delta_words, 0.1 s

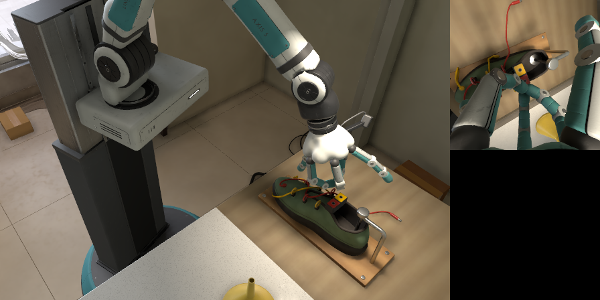R 252 656 583, 32 92 -21, -55 0 -83, 0, tips 0 -7 133, 101 -33 138, 6 4 136, -7 6 134, -104 -34 137. Base. Camera 825, 0 69 73, 100 0 0

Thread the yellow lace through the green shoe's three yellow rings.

R left 5 down 4 away 2 tipaway 1 ccw 1 tipright 1t500499498i504499498m498502498r501500498l496499497 B500500500
